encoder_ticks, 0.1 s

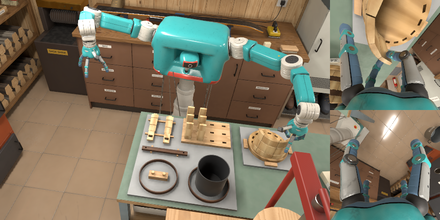R joints 97 85 -73 91 -71 105 -60, 441 -422 291, -1 -1 -100, -1 -100 1, 126, tips 0 -73 123, 72 0 123, 0 72 123, -72 0 123. L joints 85 74 -90 55 -78 97 -111, 479 581 143, -21 7 -97, -30 -95 -1, 12, tips 0 13 122, 85 0 118, 0 -13 122, -76 0 122. Torso joints 463. Base. Camera 1431 164 1060, -71 -15 -69, -25 97 5
3151,3016,1213,3089,1238,3238,1368,126,0,-73,123,72,0,123,0,72,123,-72,0,123,3013,2894,1024,2671,1165,3148,780,12,0,13,122,85,0,118,0,-13,122,-76,0,122,463,0,0,2048

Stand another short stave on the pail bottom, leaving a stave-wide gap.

3151,3017,1213,3089,1238,3238,1368,126,0,-73,123,72,0,123,0,72,123,-72,0,123,3032,2898,1027,2666,1162,3170,776,25,0,20,123,90,0,114,0,-20,123,-90,0,114,463,0,0,2048
